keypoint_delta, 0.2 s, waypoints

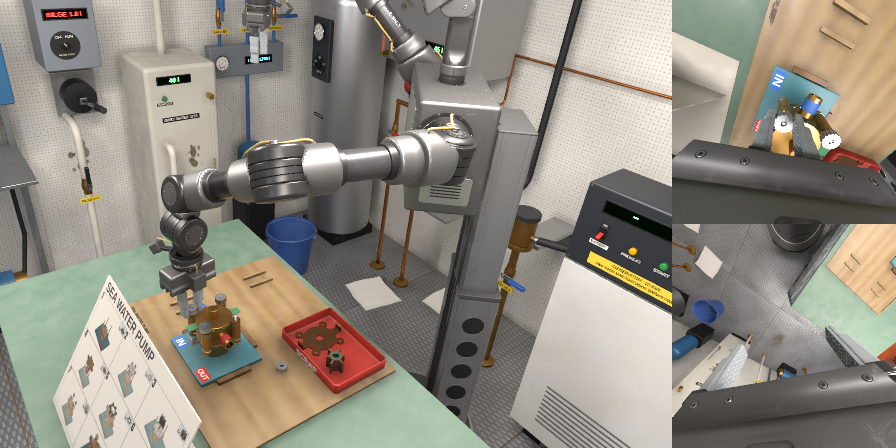R -197 366 1560, 0 100 0, -9 0 -100, 110. L -271 779 916, 0 100 0, 67 0 74, 24. Base. Camera 909, 3 51 86, 100 -7 0

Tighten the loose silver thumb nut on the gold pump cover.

R500500500 L501500500489500473510500527 B500500500
